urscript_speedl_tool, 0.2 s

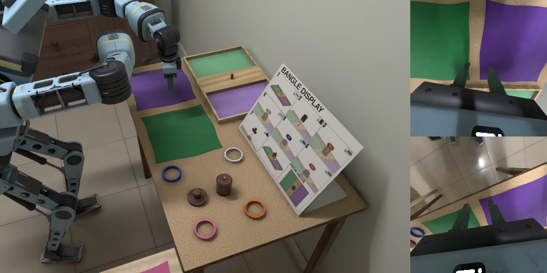R -300 897 1082, 1 100 0, -16 0 99, 40. L -126 899 1114, 0 100 0, -15 0 99, 40. Base. Camera 1011, 1 73 68, 100 -1 0

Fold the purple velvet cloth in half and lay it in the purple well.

speedl(in_tool([0.000, 0.000, 0.000, 0.00, 0.00, 0.00]), a=5) # right
rq_move(162) # right
speedl(in_tool([0.000, 0.000, 0.000, 0.00, 0.00, 0.00]), a=5) # left
rq_move(162) # left
set_base([0.205, 0.081, 0.48])
